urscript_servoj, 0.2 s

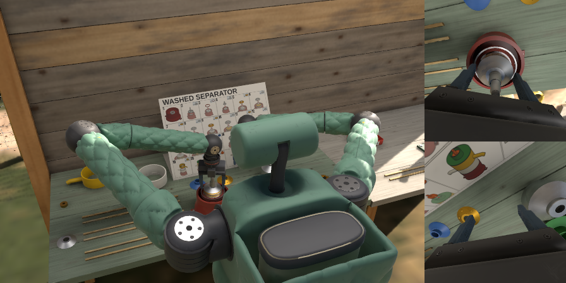R joints 87 48 -97 104 -95 81 -105, 772 -223 86, 1 1 -100, -30 -95 -1, 94. L joints 104 29 -112 120 92 -71 66, 610 0 123, 0 0 -100, -39 -92 0, 81. Torso joints 629. Base. Camera -657 407 1199, 80 -26 -54, -32 -95 -2
servoj([1.5231, 0.8314, -1.6911, 1.8220, -1.6519, 1.4160, -1.8386]) # right
rq_move(36) # right
servoj([1.8103, 0.5017, -1.9594, 2.0991, 1.6070, -1.2311, 1.1571]) # left
rq_move(66) # left
set_torso([0.629])
set_base([0.000, 0.000, 0.0000])

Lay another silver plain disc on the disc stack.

rq_move(37) # left
set_base([0.000, 0.000, 0.0003])
